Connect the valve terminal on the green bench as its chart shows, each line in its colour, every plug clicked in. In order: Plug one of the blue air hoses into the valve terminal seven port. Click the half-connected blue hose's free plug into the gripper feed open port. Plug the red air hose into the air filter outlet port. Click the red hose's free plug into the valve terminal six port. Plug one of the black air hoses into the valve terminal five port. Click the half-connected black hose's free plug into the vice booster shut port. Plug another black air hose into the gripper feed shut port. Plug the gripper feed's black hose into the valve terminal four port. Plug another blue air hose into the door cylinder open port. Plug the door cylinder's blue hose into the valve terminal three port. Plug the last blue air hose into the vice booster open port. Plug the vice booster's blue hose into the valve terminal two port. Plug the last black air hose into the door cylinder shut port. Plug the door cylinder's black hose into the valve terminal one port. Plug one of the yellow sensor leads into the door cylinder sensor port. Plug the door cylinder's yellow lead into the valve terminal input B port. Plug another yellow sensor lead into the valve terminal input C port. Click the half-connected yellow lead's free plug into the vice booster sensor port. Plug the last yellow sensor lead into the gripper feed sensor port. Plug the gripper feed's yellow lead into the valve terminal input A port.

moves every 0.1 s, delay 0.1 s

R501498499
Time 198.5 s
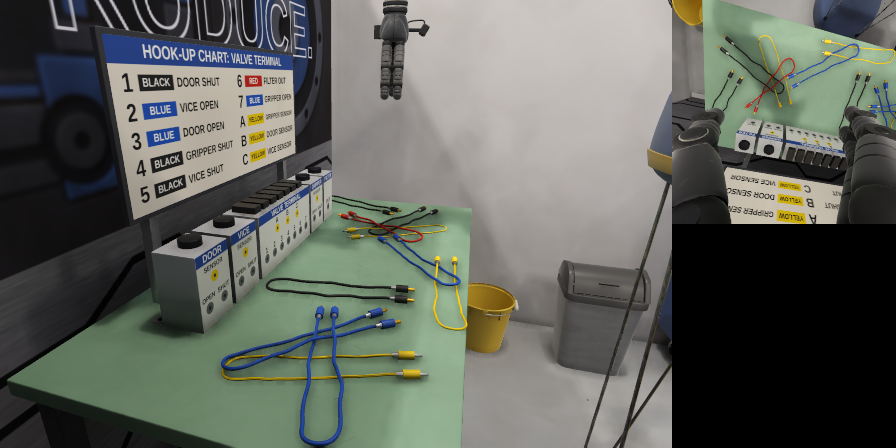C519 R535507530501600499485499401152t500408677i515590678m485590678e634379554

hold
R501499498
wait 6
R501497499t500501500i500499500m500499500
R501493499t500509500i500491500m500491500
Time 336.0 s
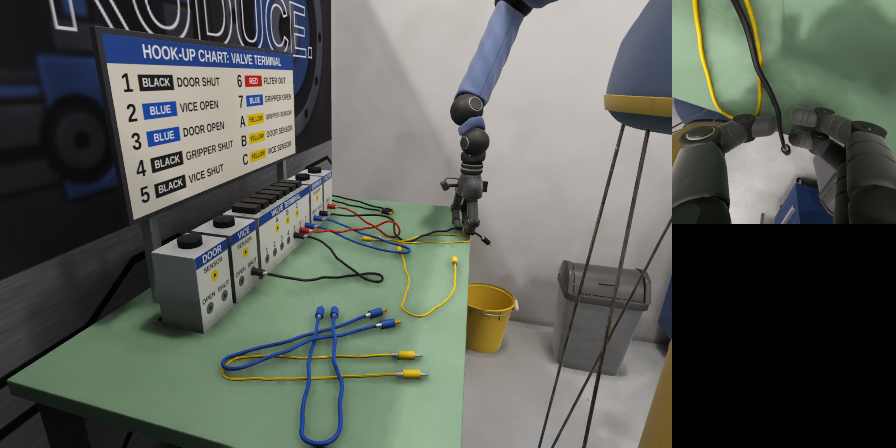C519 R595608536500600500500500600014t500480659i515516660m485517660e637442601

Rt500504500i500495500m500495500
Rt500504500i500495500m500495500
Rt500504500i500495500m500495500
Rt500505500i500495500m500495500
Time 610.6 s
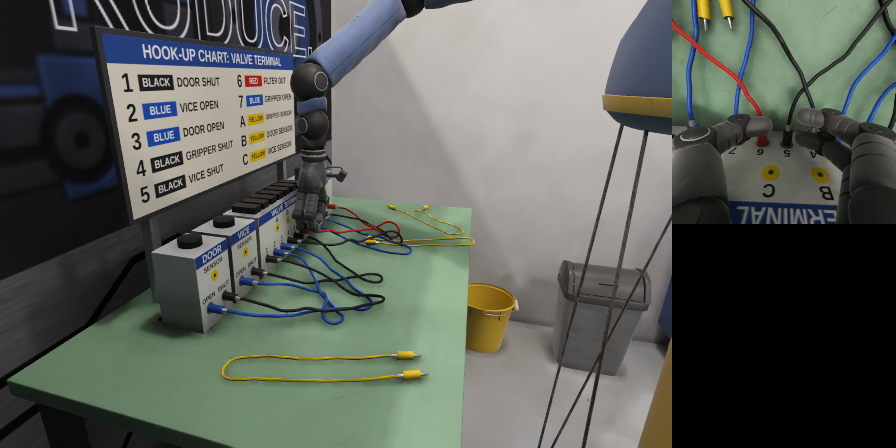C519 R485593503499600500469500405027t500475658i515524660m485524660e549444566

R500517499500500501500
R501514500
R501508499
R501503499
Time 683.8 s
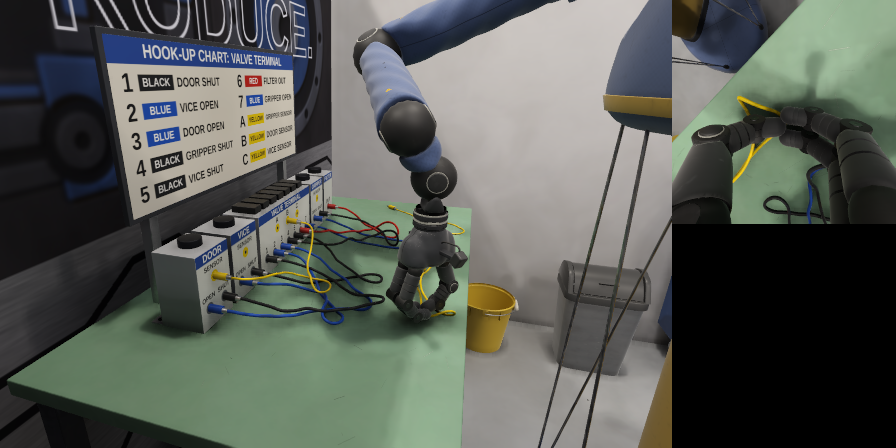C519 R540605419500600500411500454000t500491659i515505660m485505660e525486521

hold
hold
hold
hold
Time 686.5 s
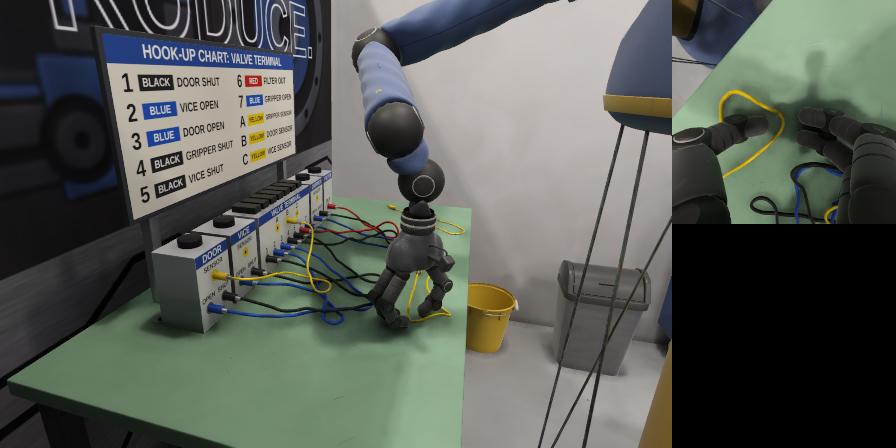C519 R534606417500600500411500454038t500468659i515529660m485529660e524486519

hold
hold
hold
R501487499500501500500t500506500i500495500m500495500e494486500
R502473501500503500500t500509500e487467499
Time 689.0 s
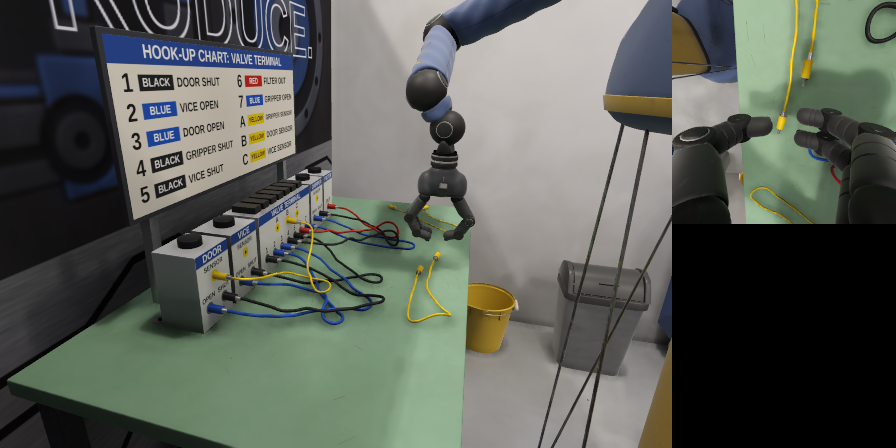C519 R562592484500600500404500529026t500475658i515524660m485524660e582469584

R501514504
R501507499
hold
hold
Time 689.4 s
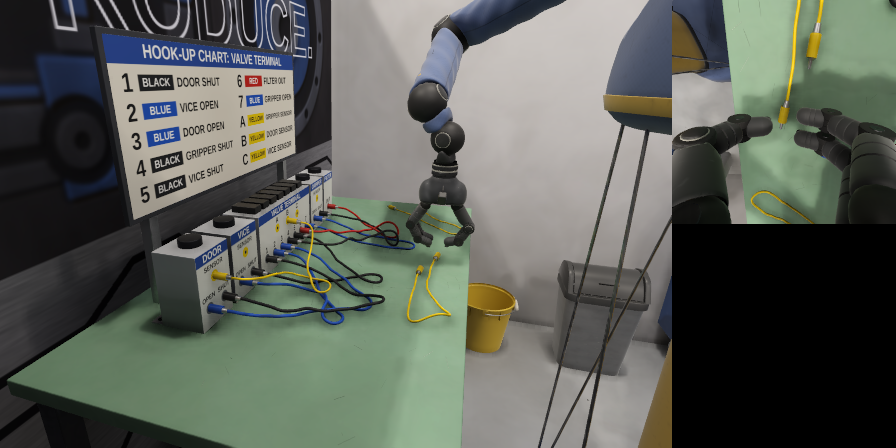C519 R563598488501600500405501531026t500475658i515524660m485524660e586470586

hold
hold
R499505496502500500500
R498512493503500499500
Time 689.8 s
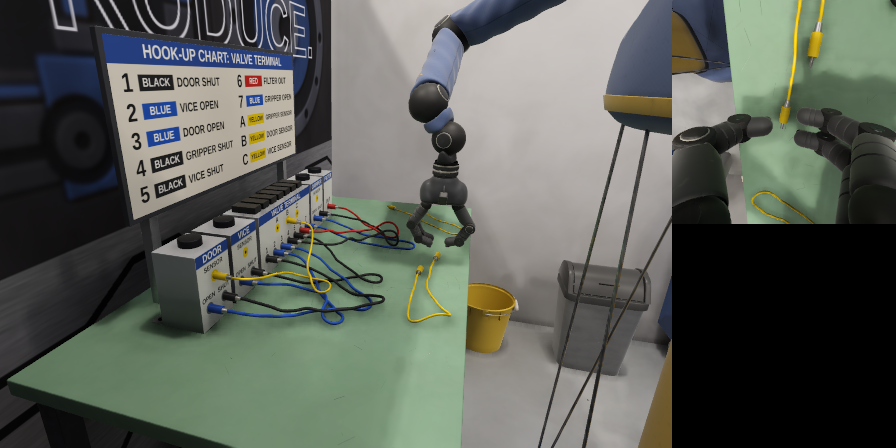C519 R564598489500600500405500531026t500475658i515524660m485524660e587469586

R499517493503500499500
R500517495
R501514497e497505497
R501509499
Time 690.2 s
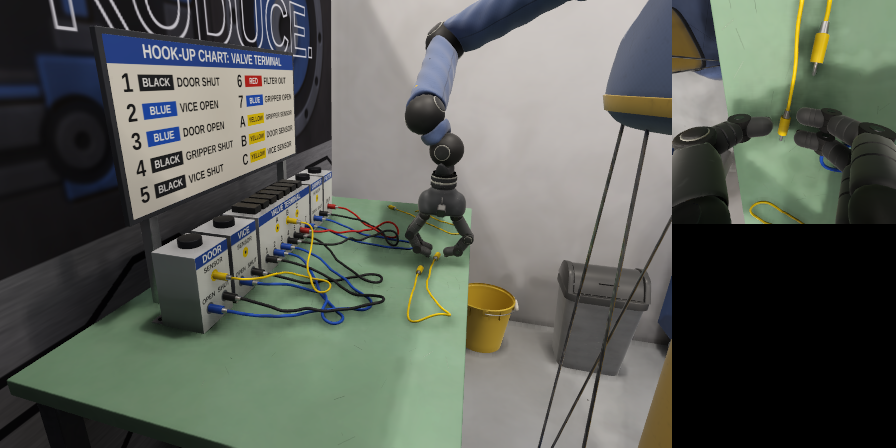C519 R563605487502600503405501531026t500475658i515524660m485524660e581475581

R501504499
R501501499
hold
hold
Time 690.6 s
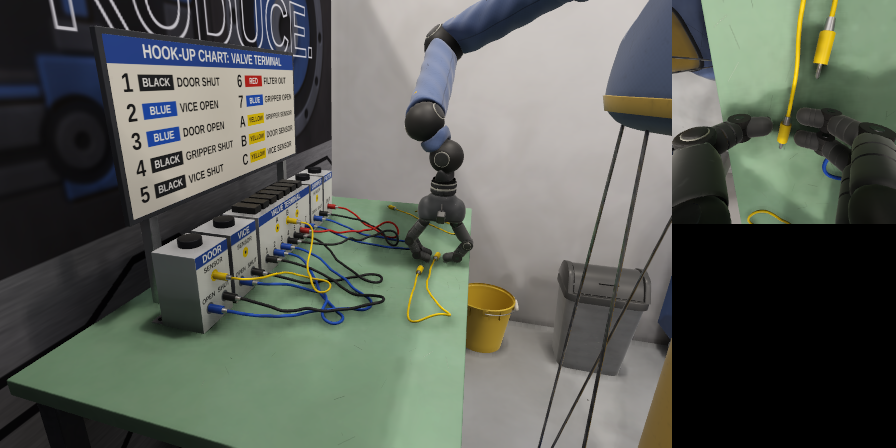C519 R563608486501600503405500531026t500475658i515524659m485524660e580476581

Rt500504500i500497500m500496500
Rt500505500i500496500
Rm500495500
Rt500503501i500496501m500495501
Rt500502501i500496501
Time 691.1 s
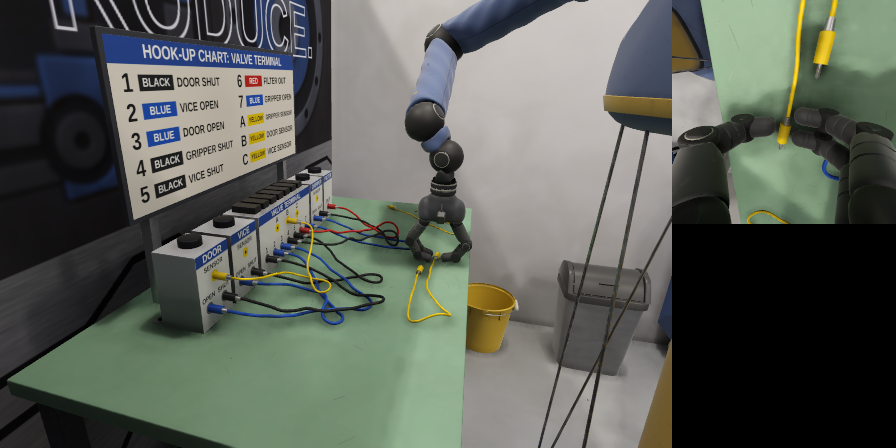C519 R563608486501600503405500531018t500479658i515520659m485520660e581476581

Rt500503500i500496501m500495500
Rt500503500i500495501m500494500
Rt500504500i500495500
Rt500504500i500495500m500495500
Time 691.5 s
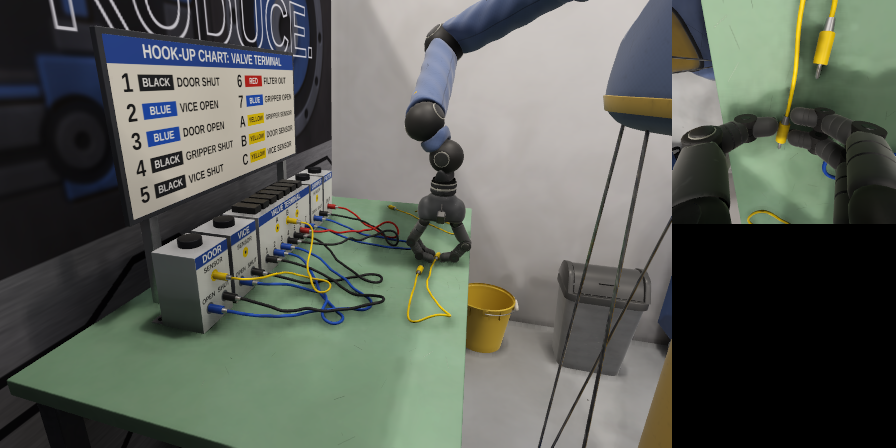C519 R563608486501600503405500531012t500482659i515517660m485515660e581476581

Rt500500499i500499500m500499499
Rt500508495i500493496m500492495
Rt500516490i500487493m500485492
R501499499t500522486i500482490m500481489
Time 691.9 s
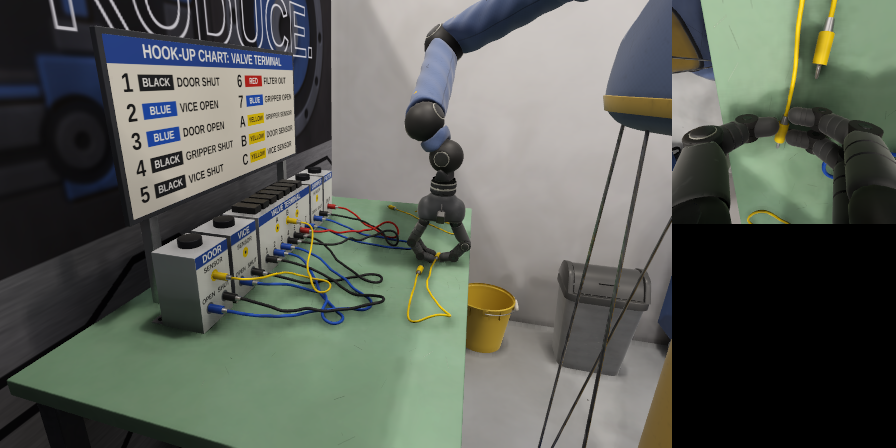C519 R562608486501600503405500531007t500483658i515514660m485512660e581476581

R501494499t500520487
R501489499t500519488i500484491m500483490
R501479499t500516490i500487493m500485492
R501471498t500514492i500488494m500486493
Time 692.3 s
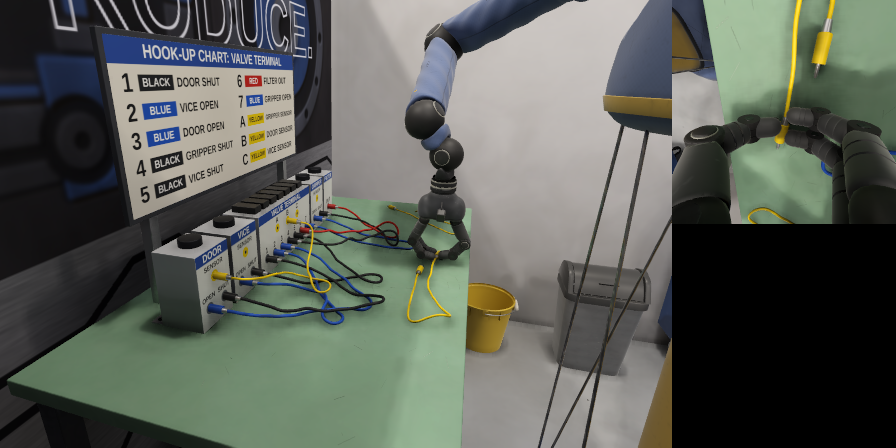C519 R562607486501600503405500531004t500485658i515512659m485511660e581475581

R501469498t500515491i500487493m500485492
R501472498t500518489i500485492m500483491e507493506
R501482499t500520487i500483490m500482489e508498504
Rt500521486i500482489m500481488
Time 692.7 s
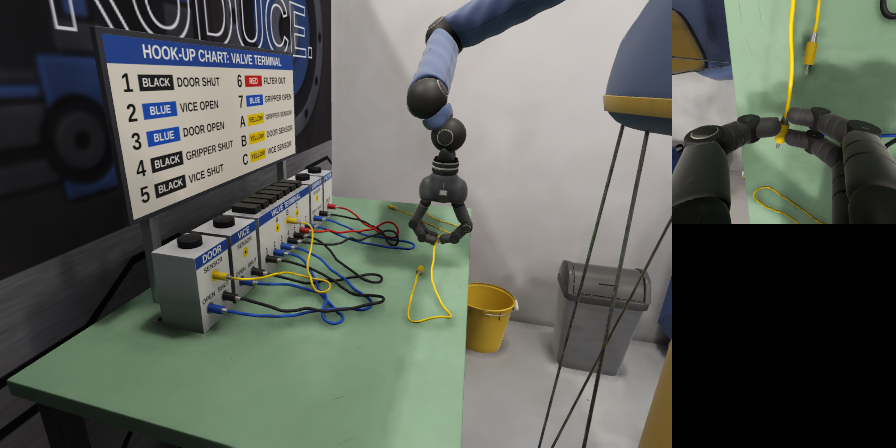C519 R562594486501600503405500531004t500485658i515512660m485511660e582471583

R500499499t500520487i500483490m500482489
Rt500516490i500486492m500484491
Rt500515491i500487493m500486492
hold
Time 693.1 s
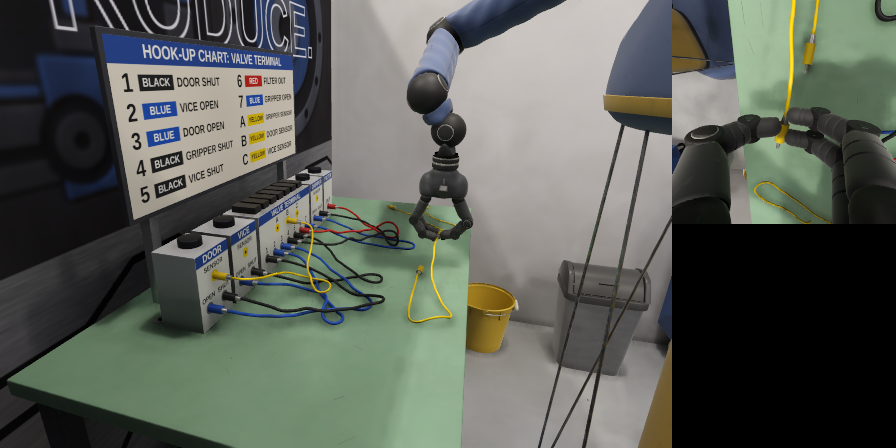C519 R562593486501600503405500531004t500485658i515512660m485511660e582471583

hold
hold
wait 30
R496488501500496500500
R489476504500490501500
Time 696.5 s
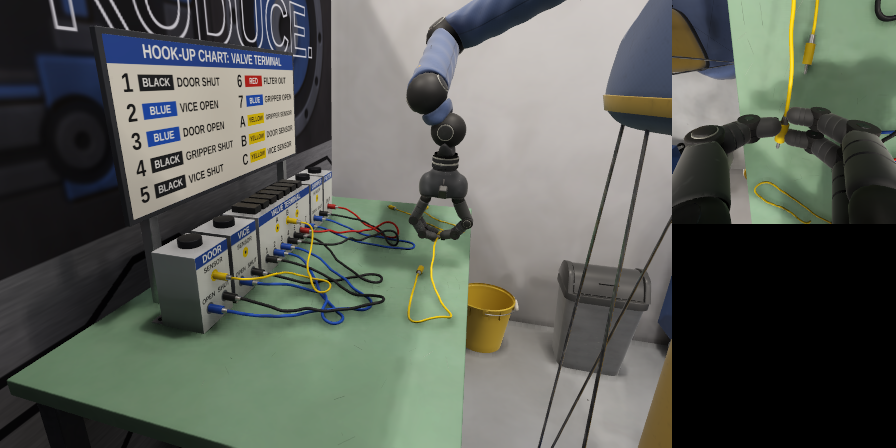C519 R562593486501600503405500530004t500485658i515512660m485511661e582471583

R480463508501481501500
R474457511501473501500t500516490i500486492m500485491
R463461512501465501500t500518488i500484491m500483490
R455472513501461501500t500521486i500482489m500480488
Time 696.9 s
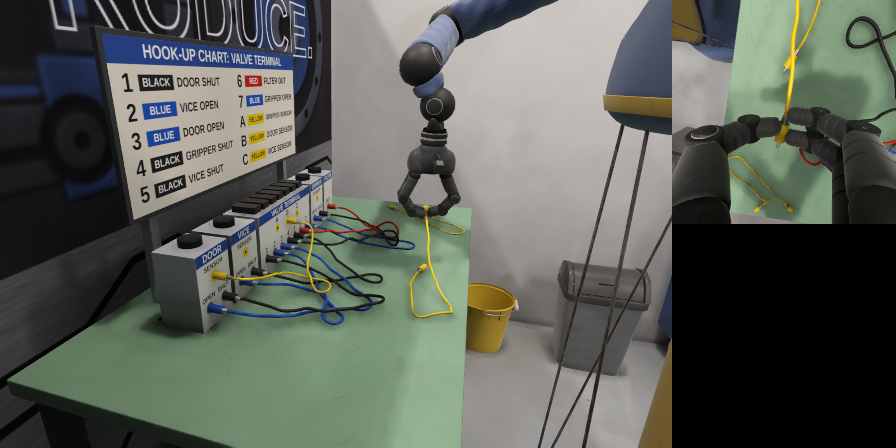C519 R553578491498600503400498499004t500485658i515512660m485511661e584464586

R450485512501460501500e500486503
R450494511500461501500e499488502
R452500510500462501500
R452500510500462502500
